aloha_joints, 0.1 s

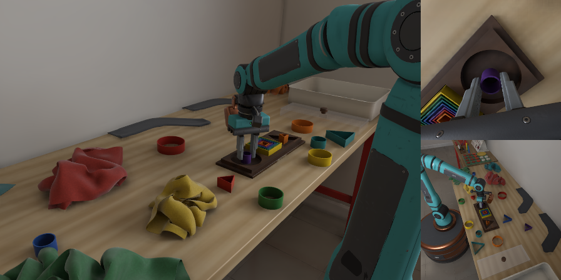R joints 52 -10 123 0 67 -2, 349 -367 34, 0 0 -100, 77 64 0, 30. Camera 161 527 462, 29 -87 -39, -94 -33 3
[0.907, -0.169, 2.147, 0.004, 1.166, -0.034, 0.27]

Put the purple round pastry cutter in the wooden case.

[0.908, -0.172, 2.151, 0.006, 1.158, -0.035, 0.41]
